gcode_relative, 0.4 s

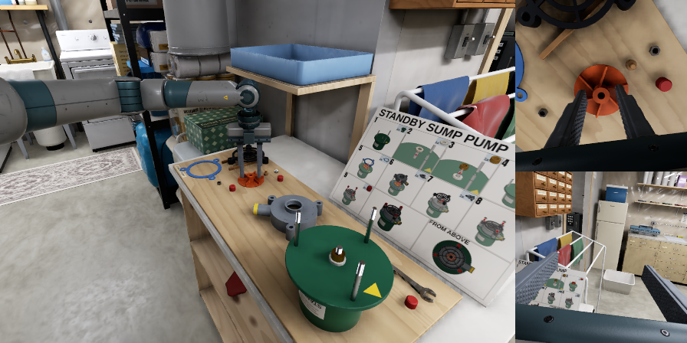R 520 -381 537, 98 19 -7, 18 -98 -3, 128. L 670 381 40, 0 0 -100, 85 -53 0, 44. Base. Camera 298 -293 491, 44 74 -50, 86 -52 -1

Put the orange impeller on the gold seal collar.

T2 G91 G1 X0.3 Y0.1 Z0.2 A0.0 B0.0 C0.1 S0.4
